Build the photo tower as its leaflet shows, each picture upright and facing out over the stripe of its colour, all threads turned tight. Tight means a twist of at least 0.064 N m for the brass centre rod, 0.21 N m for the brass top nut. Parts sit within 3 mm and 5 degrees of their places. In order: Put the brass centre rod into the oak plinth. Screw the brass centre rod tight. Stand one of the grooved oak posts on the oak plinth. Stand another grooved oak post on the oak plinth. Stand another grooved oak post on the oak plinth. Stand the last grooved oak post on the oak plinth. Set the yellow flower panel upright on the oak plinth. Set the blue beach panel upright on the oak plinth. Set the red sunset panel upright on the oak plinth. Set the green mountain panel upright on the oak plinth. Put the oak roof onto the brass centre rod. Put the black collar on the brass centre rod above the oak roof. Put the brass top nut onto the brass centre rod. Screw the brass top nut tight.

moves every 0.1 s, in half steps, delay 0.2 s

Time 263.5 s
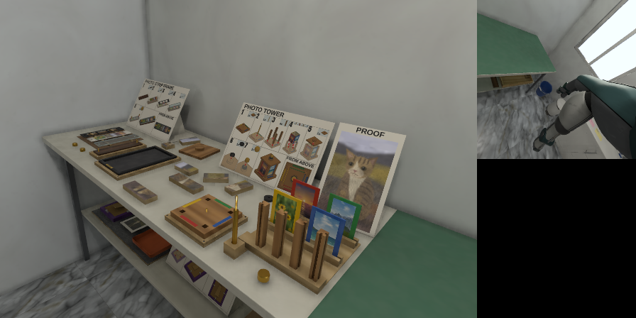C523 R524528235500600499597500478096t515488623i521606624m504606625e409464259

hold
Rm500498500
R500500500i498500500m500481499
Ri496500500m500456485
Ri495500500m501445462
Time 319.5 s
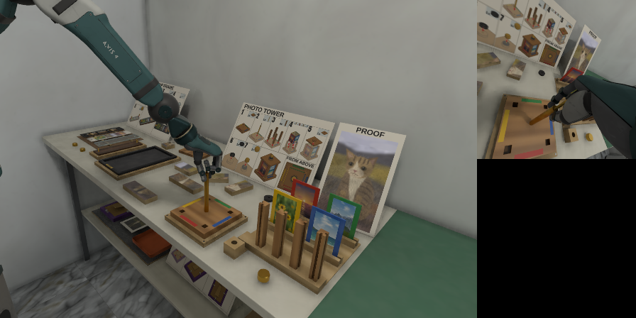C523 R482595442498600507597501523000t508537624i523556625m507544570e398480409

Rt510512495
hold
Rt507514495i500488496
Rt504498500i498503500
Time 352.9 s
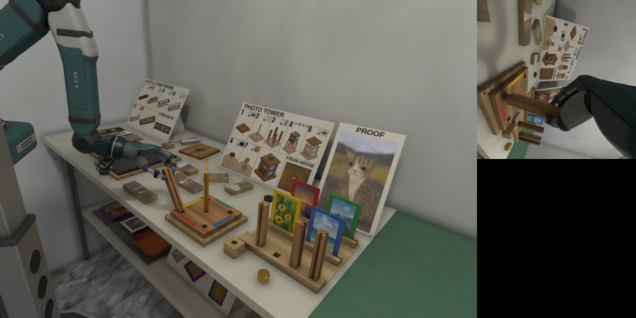C523 R454595442573547451562484577015t515529624i521558625m504558625e393482444

R513498500500500513500
R513498500500500513500
R513500502500500513500
R513500502499500511500
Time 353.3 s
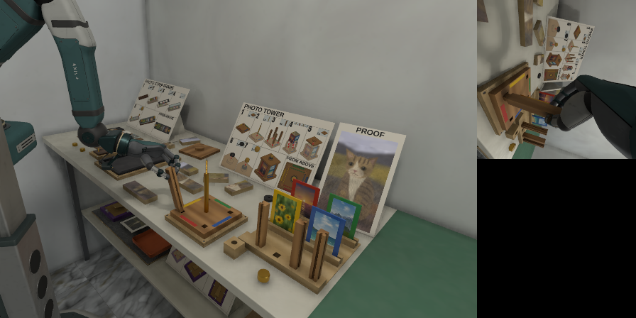C523 R457594442569553450563490577015t515529624i521558625m504558625e389478444

R513502502499500511500
R513504500499500511500
R513504500499500511500
R511506501499500511500
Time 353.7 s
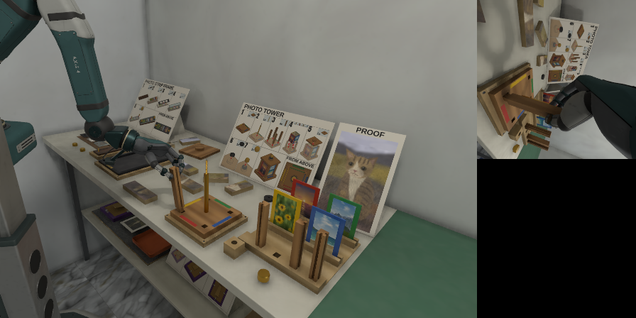C523 R459594443565558450564495577015t514529624i521558625m504558625e387476444

R511510501499500511500
R500500500499500498500
R494498500t505519494m500492496
hold
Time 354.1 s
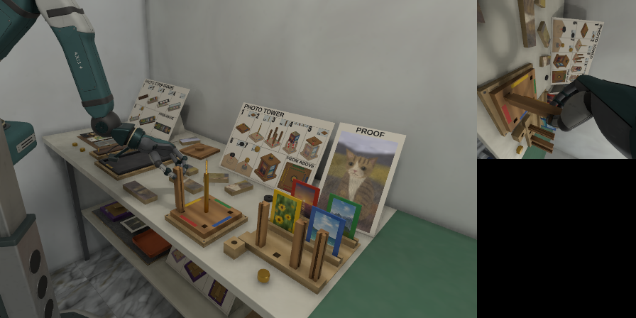C523 R461595443562561450564499577015t512529624i521558625m504559625e386476443

hold
hold
hold
R492496501502500493500
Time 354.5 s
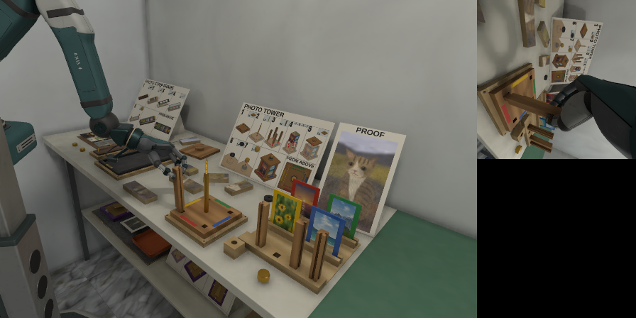C523 R460595443563560450564498577015t513529624i521558625m503558625e386476443

R484492501502502487500
R475494500504502480500
R472498498505502475500
R474502498503502478500
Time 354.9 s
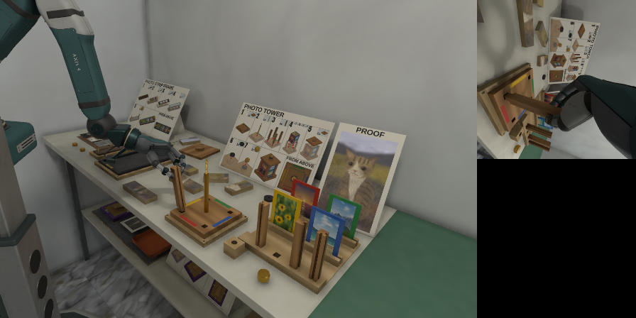C523 R458593443566556450564493577015t514529624i521559625m503558625e388477444

R480502498501500483500t504519494
R489502499501500489500
hold
hold
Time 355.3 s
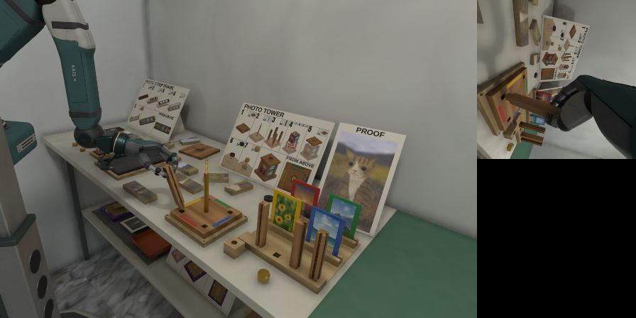C523 R454593442573548451562482576015t515529624i521559625m503558625e392482444

hold
hold
R500502500498500501500
R502506499495498504500
R502510499492498507500
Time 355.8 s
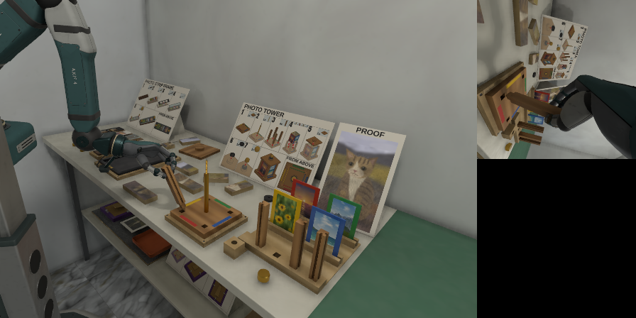C523 R454593442573547451562482576015t515529624i521559625m503558625e393482444

R500508500
R498506501499500503500
hold
R498502501
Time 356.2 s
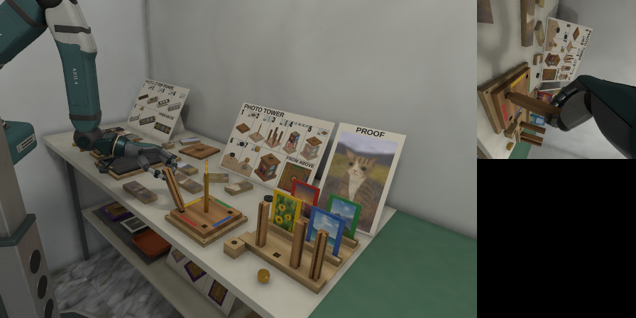C523 R454595442572548450562487577015t515529624i521559625m503558625e393482444

hold
R496500499
R498500501499500503500
R500498500499500504500
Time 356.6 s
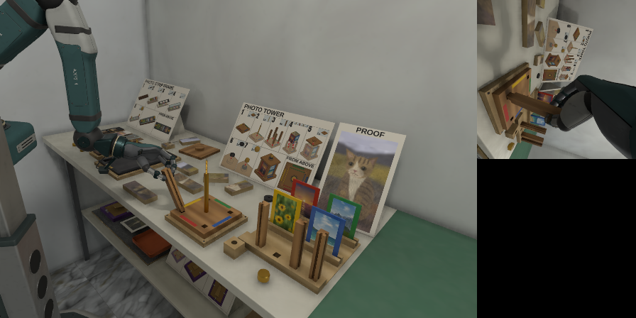C523 R453596442572548450562487577015t515529624i521559625m503557624e393482444

R506498500501500508500
R511498501499500511500
R513496502499500511500
R511496503499500511500
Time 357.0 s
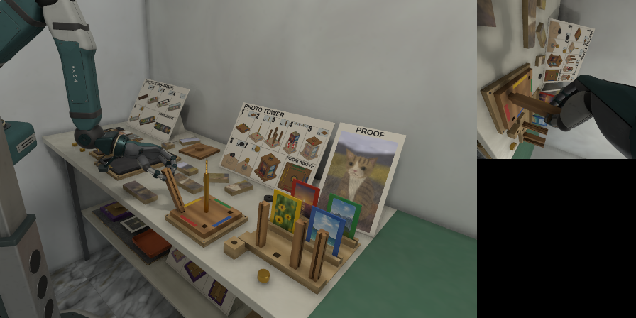C523 R455595442569552450562491578015t516529624i521559625m503557624e391480444

R511498501500500513500
R513498500500500513500
R513498502500500513500
R513498502499500511500
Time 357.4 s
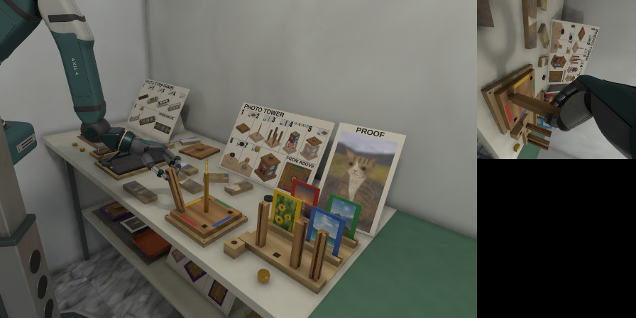C523 R457595442565557450563496578015t516529624i521559625m503557624e388477444

R511500503499500511500
R513500500499500511500
R513500500499500511500
R511502503501500510500
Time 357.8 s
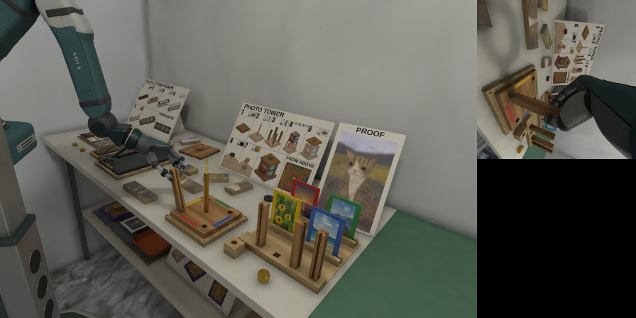C523 R460596443560562449563503578015t516529624i521559625m503557624e385475444

R511504503501500508500
R511504501501500508500
R509506501500500506500
R504508501t501520494
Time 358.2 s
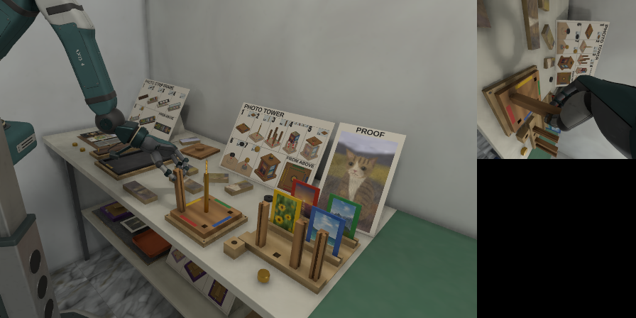C523 R462596443556566449563507577015t516529624i521559625m503557624e385475444

R504508501
R504508501
R503508501
R500506500
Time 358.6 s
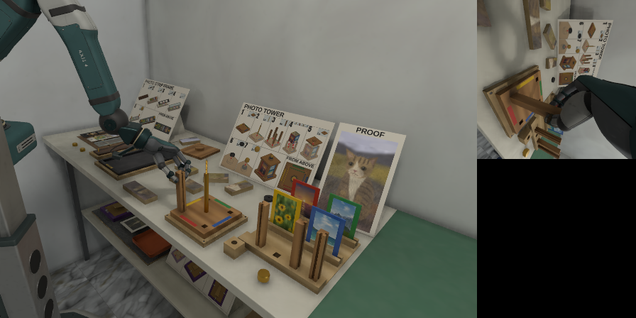C523 R463598443555566449563507578015t515529624i521559625m503557624e386476444

R498504501
hold
hold
R500500500
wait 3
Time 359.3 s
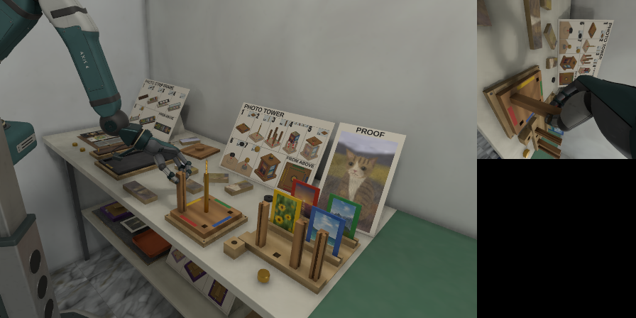C523 R463598443556566449563507578016t514528624i521559625m504558625e387476444

hold
Rt502511497i500493498m501496498
Rt500501500i500499500m500499500
Rt500498500i500502500m500502500
Rt500496500i500504500m499504500
Rt500492500i500511500m500512500
Rt501493500i500511500m500512500
Rt501498500i500507500m501508501
hold
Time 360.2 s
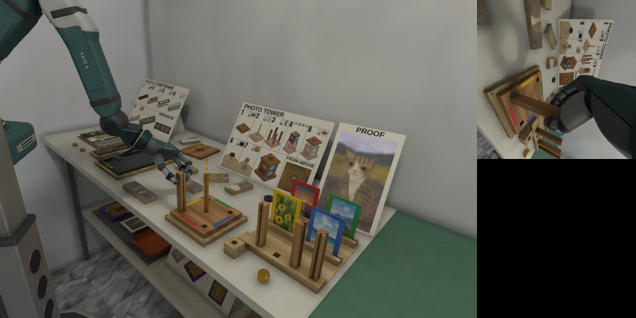C523 R463599443555566449563507578033t514521624i521569625m503568625e387476444

R500492500t500502500
R500478500
R510464499t500498500i500503500m500503500
R531456499501502497500
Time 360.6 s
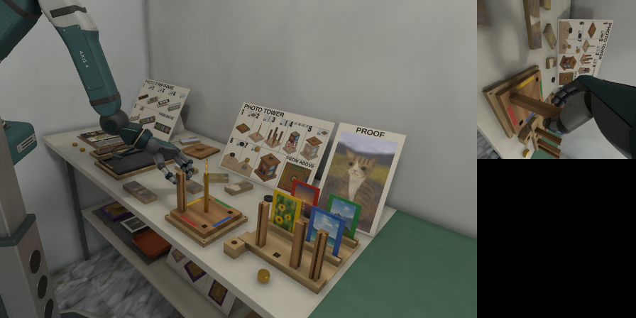C523 R463596443555566449563507578034t515522624i521571625m504571626e385475444

R558456496503504495500
R578462496505504494500
R591468494505506494500
R593468496504504492500
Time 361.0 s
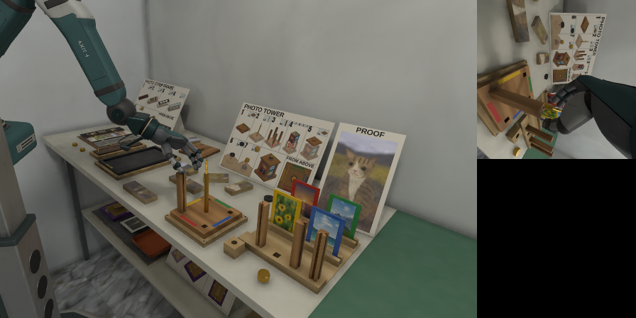C523 R474588443556565449565504576039t515520624i521574625m504574626e383473443

R587470496504504492500
R577474497504504492500
R563478499505504494500
R546484500503502495500
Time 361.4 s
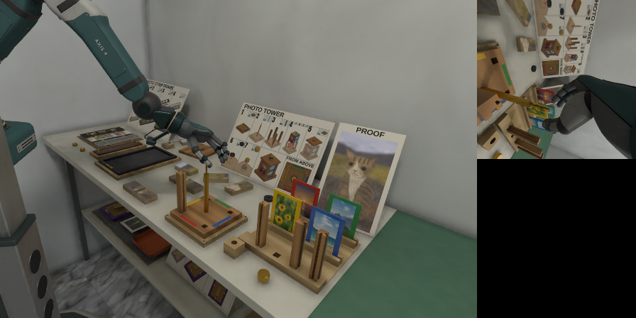C523 R492582442557564449567499574039t515520624i521574625m504574626e388477442

R527490500
R513494500
hold
hold
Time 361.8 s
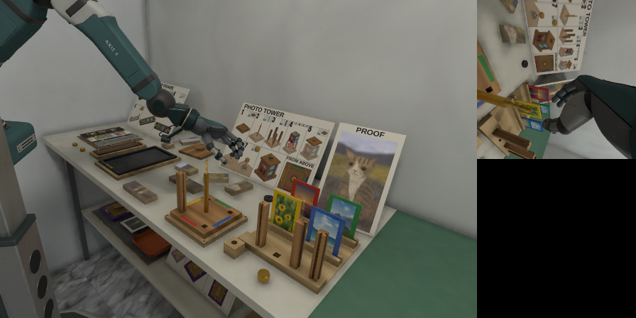C523 R499579441558564450568496573039t515520624i521574625m504574626e390480442

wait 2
B498500500
B490500501
B478500503
B466500506
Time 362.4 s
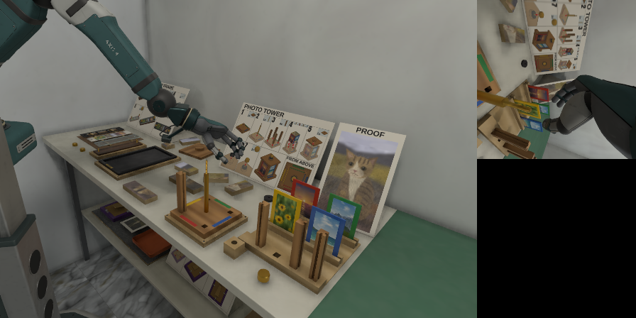C523 R499579439558564449568496573039t515520624i521574625m504574626e391480441

B455500508
B446499509
B440499510
B435499509
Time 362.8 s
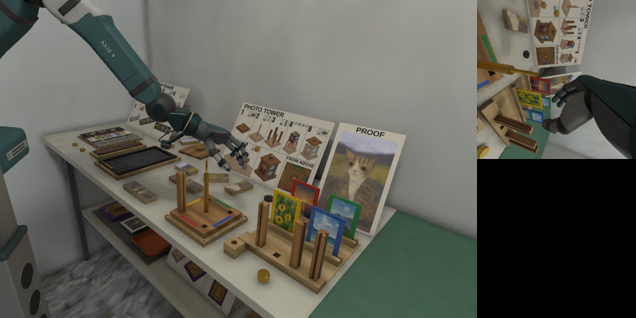C523 R503579423559564451566496575039t515520624i521574625m504574626e394480424

B433499508
B433499509
B436499508
B442499507
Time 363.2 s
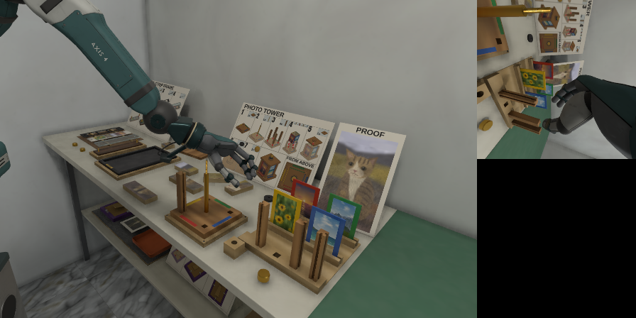C523 R508579403560564452564496576039t515520624i521574625m504574626e399480399

B449500506
B458500504
B469500504
R499500503 B482500503
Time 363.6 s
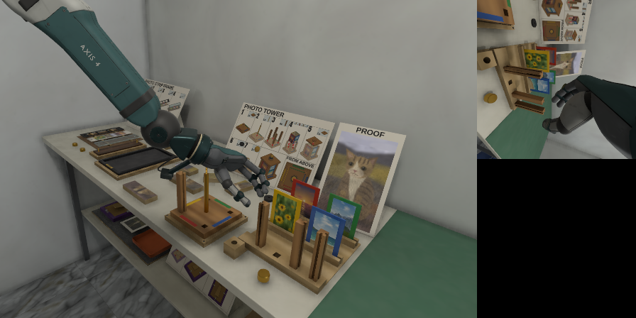C523 R513579384561564453563496578039t515520624i521574625m504574626e404480379

hold
hold
hold
hold
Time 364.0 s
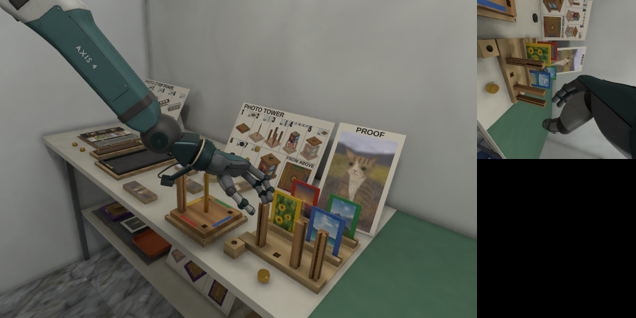C523 R513579381562564454562496578039t515520624i521574625m504574626e405480374

R518504498
R538510501
R563518501500502500500
R580522500
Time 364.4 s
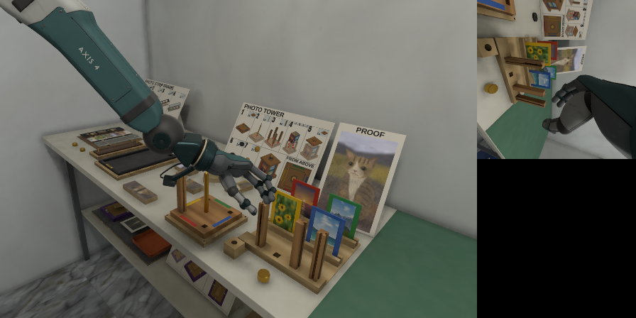C523 R517580381561564454563496578039t515520624i521574625m504574626e408482375

R592524498
R596524499
R592524500501502497500
R580520502
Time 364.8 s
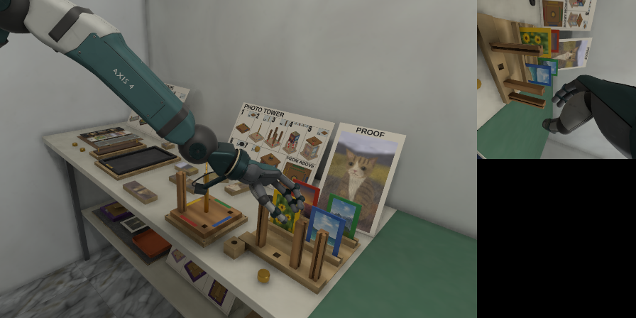C523 R536585381561564453564497577039t515520624i521574625m504574626e418496375

R560514504
R539508504
R520504502
R507502502500500500500
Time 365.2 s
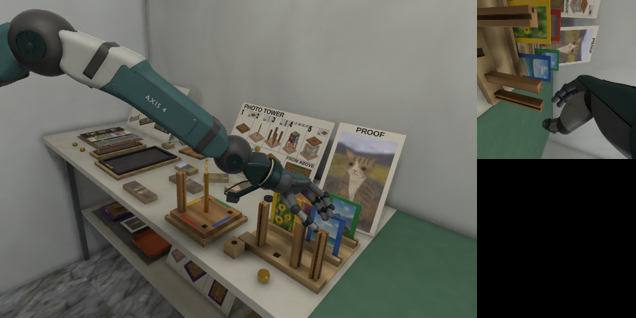C523 R549589381560564453564496576039t515520624i521574625m504574626e425509375

hold
hold
hold
hold
hold
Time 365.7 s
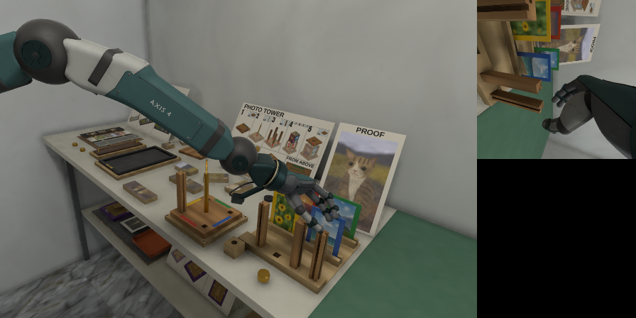C523 R550589381560564453564496576039t515520624i521574625m504574626e425510375

R501498502
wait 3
R500514500
R500530500501500502500
R500538500
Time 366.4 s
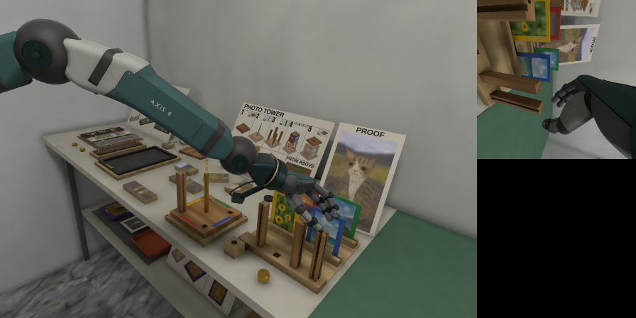C523 R550590381561564453564496577039t515520624i521574625m504574626e425511375

R500538500503502501500
R498536501503502501500
R498530501
R498518501501500502500
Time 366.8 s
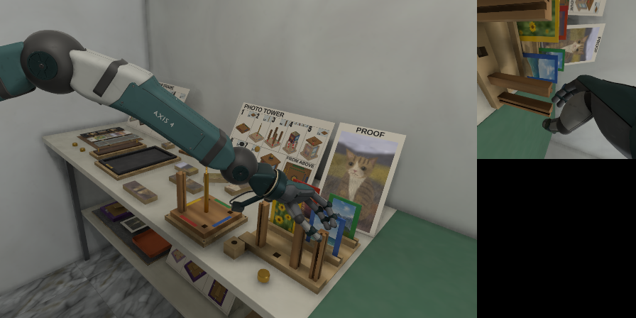C523 R550597381559565453565496576039t515520624i521574625m504574626e427516375

hold
hold
Rt500506500i500495500m500494500
hold
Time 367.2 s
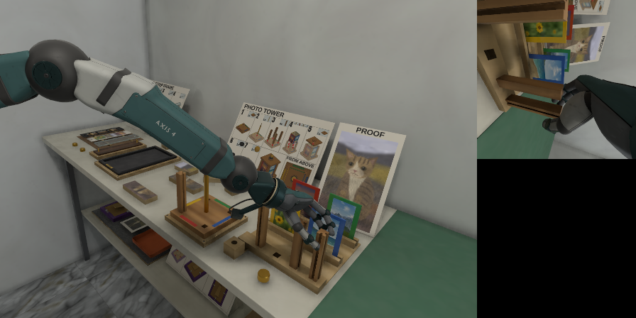C523 R550600381559566453565496576039t515520624i521574625m504574626e427517375

Ri500495500m500494500
Rt500505500i500495500m500494500
Rt500504500i500495500m500494500
Rt500504500i500495500m500494500
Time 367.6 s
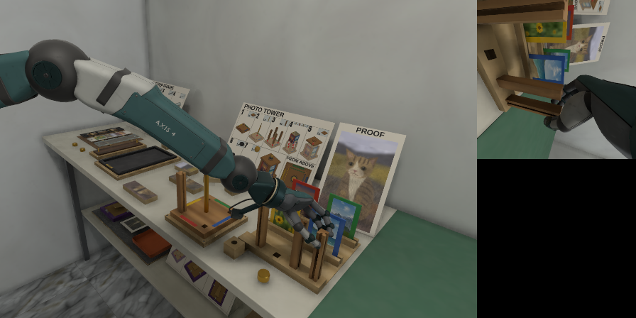C523 R550600381559566453565496576026t515526624i521568625m504567626e427517375

Rt500504500i500494500m500494500
Rt500504500i500494500m500494500
Rt500499500i500494500m500499499
Rt500505499i500497499m500497498
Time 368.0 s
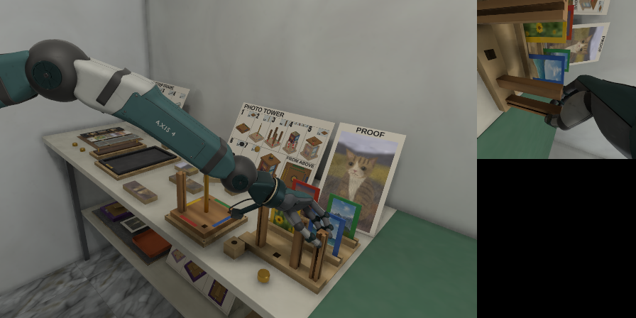C523 R550600381559566453565496576017t515529625i521561626m504560627e427517375

Rt501513496i499494497m500496497
Rt502521493i499491496m500493497
Rt502522493i499489496
Rm501493497
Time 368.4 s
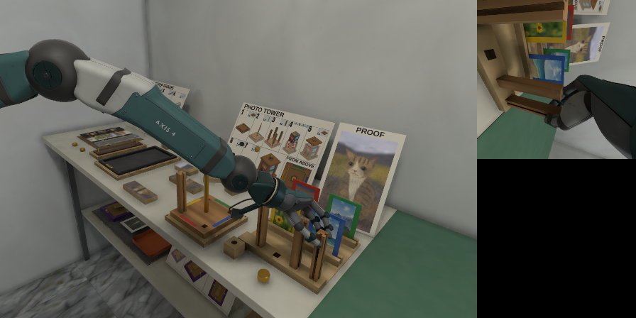C523 R550600381559566453565496576015t515530624i521560625m503560625e427517375

Rt502520494m501492497
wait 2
R500478500
R496458499
R472444498501500496500
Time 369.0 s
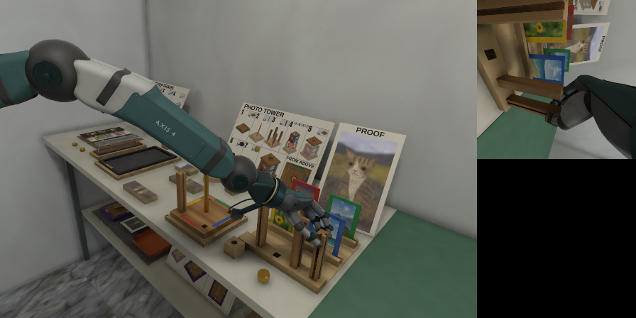C523 R550600381558566453565496576014t515531624i521560625m504560626e427516375

R446440496501500491500
R424438493500500487500
R411438491500500485500
R405438490500500485500
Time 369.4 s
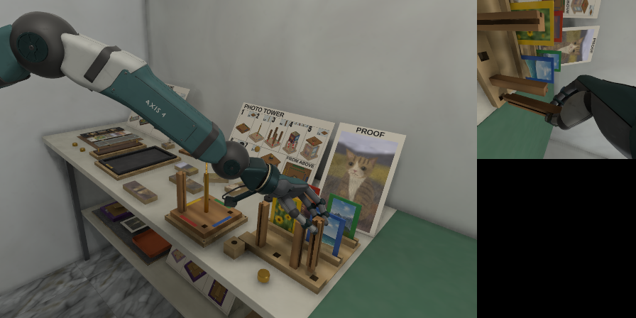C523 R542588381562564453565493576014t516531624i521560625m504560626e420500375

R404438489500500485500
R406438488500500485500
R406438488500500487500
R412442488500500487500
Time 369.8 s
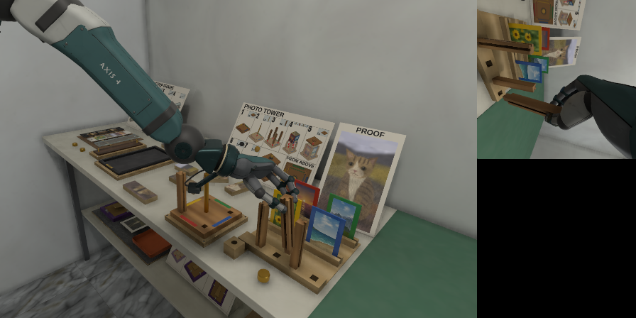C523 R520573379569555454563484576014t516531624i521560625m504560625e407481374

R420448488500500487500
R440460490499500490500t501519493
R460474492500500494500
R482488495
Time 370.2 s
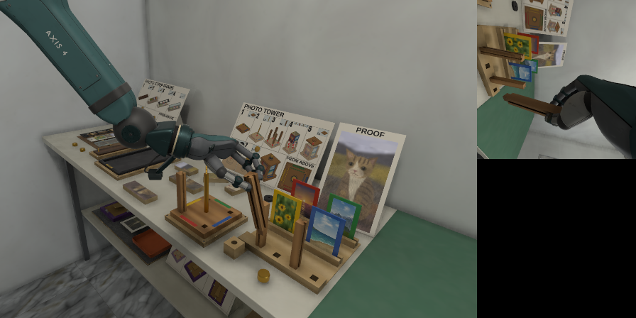C523 R504562377574549454561479576014t516531624i521560625m504560625e394470372

hold
hold
hold
R499498498
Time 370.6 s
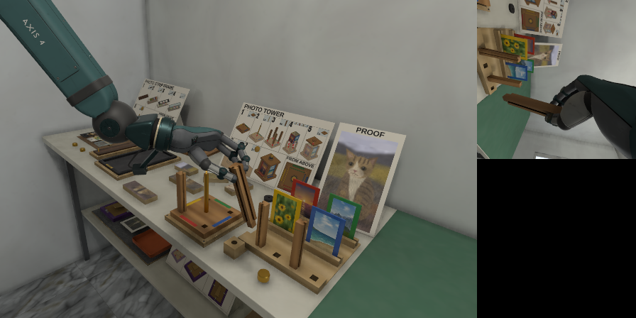C523 R502560377575548454561478576014t516531624i521560625m504560625e392469372

B502500501
R500500500500500500500 B509500501
B520500501
B531500501
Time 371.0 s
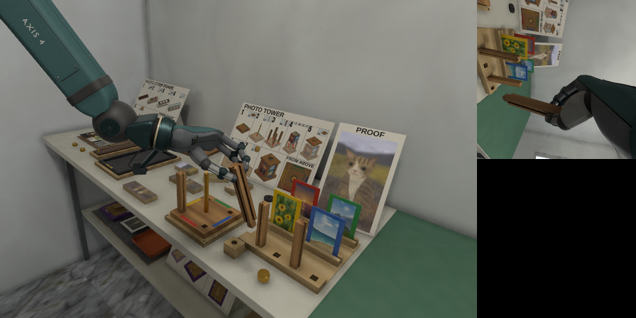C523 R502560378575549454561478576014t516531624i521560625m504560626e391469373

B541500501
B549500501
B556500501
Rt500519494 B562500502
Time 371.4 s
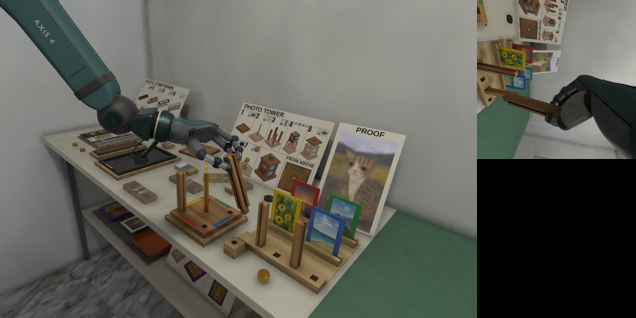C523 R497560394575548455561478576014t516531624i521560625m504560626e387469389

B567500503
B569500503
B570500503
B569500503
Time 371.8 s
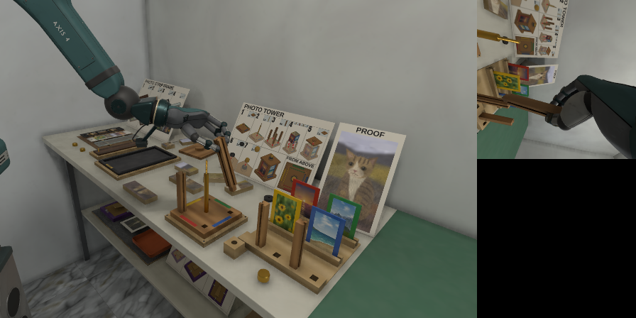C523 R489560426575548455560478577015t515531624i521560625m504560626e380469416

B566500503
B561500503
B555500503
B547500503
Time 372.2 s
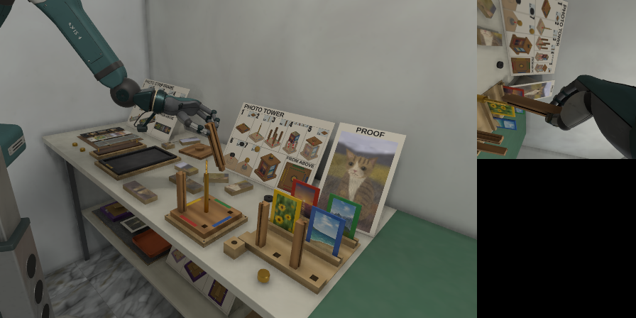C523 R482560450575548455560478577015t515531624i521560625m504560626e372469443

B538500502
B529500501
B518500500
B508500500
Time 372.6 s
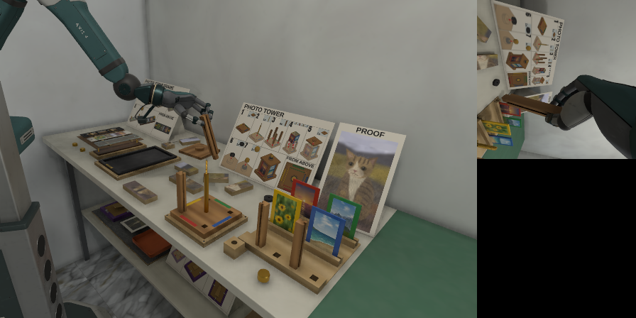C523 R477560467576548456559478578015t515531624i521560625m504560626e367469460

hold
hold
Rm500493498
hold
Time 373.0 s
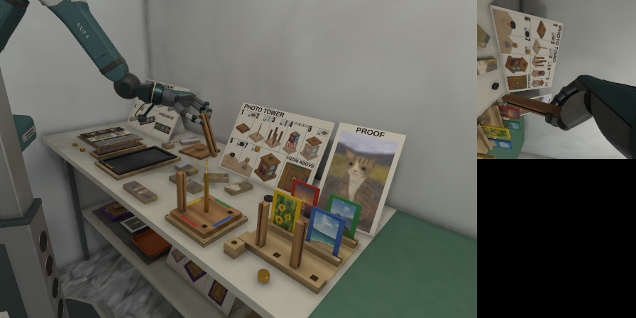C523 R477560469576548456559478578015t515531624i521560625m504560626e367469461

hold
hold
R496516495
R493536492500502500500
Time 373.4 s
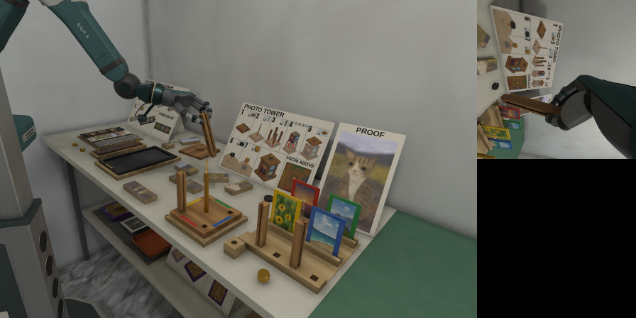C523 R477561469576548456559478578015t514531624i521560625m503560626e367469461

R491558484498502501500
R487574479497504499500
R484586476
R483590474497504499500
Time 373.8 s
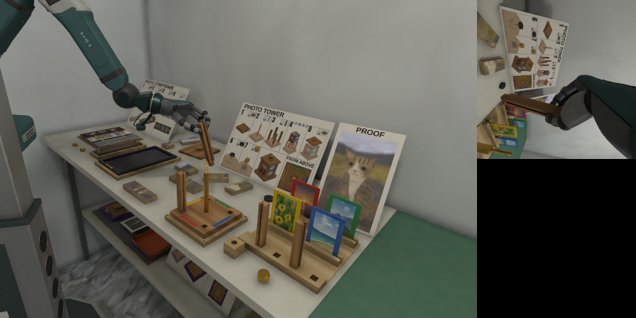C523 R475571466575548454560479577015t514531624i521560625m503560626e374473461

R486580477
R488564483498502501500
R492548488500502500500
R496534493
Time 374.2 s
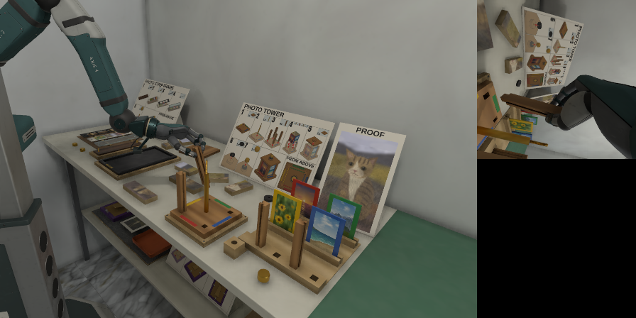C523 R472588461574547452562479576015t514531624i521560625m503560626e384483461

R499518498
hold
R500498500
hold
